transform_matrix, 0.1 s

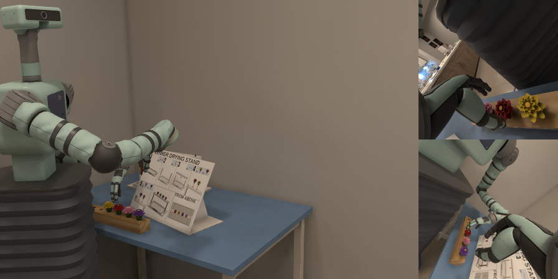R 350 26 305, -18 20 -96, -52 81 27, 15, tips 13 20 104, 13 59 105, 6 36 62. L 211 228 124, 0 0 -100, 7 100 0, 58, tips 12 -4 105, 20 -74 105, 6 -75 105. Base. Camera 551 -1570 746, 3 98 -21, 100 -3 -2
right matrix: -0.836 -0.518 -0.183 0.350 -0.547 0.813 0.197 0.026 0.047 0.265 -0.963 0.305; gripper: 0.015; thumb: 0.013 0.020 0.104; index: 0.013 0.059 0.105; middle: 0.006 0.036 0.062
left matrix: -0.997 0.073 -0.004 0.211 0.073 0.997 -0.002 0.228 0.004 -0.003 -1.000 0.124; gripper: 0.058; thumb: 0.012 -0.004 0.105; index: 0.020 -0.074 0.105; middle: 0.006 -0.075 0.105
base: 0.000 0.000 0.000

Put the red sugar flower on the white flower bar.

right matrix: -0.836 -0.518 -0.183 0.350 -0.547 0.814 0.197 0.025 0.047 0.265 -0.963 0.306; thumb: 0.013 0.020 0.105; middle: 0.006 0.037 0.062
left matrix: -0.997 0.072 -0.004 0.211 0.072 0.997 -0.002 0.228 0.004 -0.003 -1.000 0.121; middle: 0.006 -0.074 0.105
